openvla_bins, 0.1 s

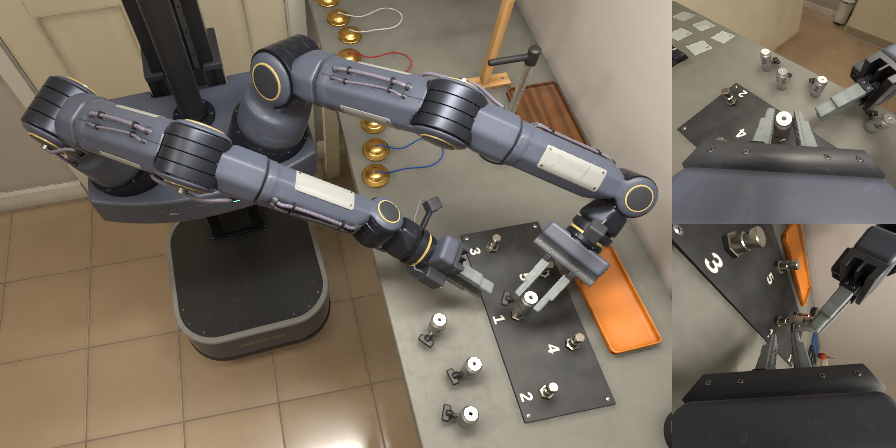R 253 112 977, 83 51 22, 41 -29 -87, 20. L 327 122 934, -59 77 23, -68 -64 37, 27. Camera 976, -2 -49 -87

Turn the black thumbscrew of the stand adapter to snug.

131 130 129 128 128 128 46 128 130 132 128 128 128 0
